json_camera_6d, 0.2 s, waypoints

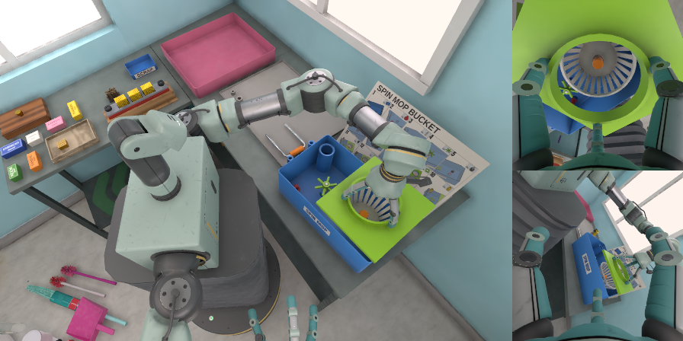R 65 305 622, -7 -82 57, 89 -31 -34, 142, tips 0 -82 147, 71 41 147, -71 41 147. L 333 80 804, 7 50 86, 39 78 -49, 142, tips 0 82 146, 67 -39 147, -68 -40 147. Base. Camera 984, -8 -51 -86
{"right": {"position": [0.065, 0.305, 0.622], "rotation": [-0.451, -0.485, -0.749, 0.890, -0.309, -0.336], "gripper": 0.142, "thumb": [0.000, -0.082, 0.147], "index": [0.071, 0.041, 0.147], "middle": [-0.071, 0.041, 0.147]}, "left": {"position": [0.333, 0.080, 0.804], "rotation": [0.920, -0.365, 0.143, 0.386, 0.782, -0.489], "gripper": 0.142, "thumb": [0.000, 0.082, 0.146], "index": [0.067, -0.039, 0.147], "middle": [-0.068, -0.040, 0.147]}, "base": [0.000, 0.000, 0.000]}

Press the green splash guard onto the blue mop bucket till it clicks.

{"right": {"position": [0.065, 0.304, 0.622], "rotation": [-0.452, -0.486, -0.748, 0.890, -0.309, -0.336], "gripper": 0.142, "thumb": [0.000, -0.082, 0.147], "index": [0.071, 0.041, 0.147], "middle": [-0.071, 0.041, 0.147]}, "left": {"position": [0.336, 0.095, 0.826], "rotation": [0.920, -0.365, 0.139, 0.385, 0.780, -0.493], "gripper": 0.128, "thumb": [0.000, 0.057, 0.151], "index": [0.035, -0.019, 0.152], "middle": [-0.037, -0.019, 0.152]}, "base": [0.000, 0.000, 0.000]}
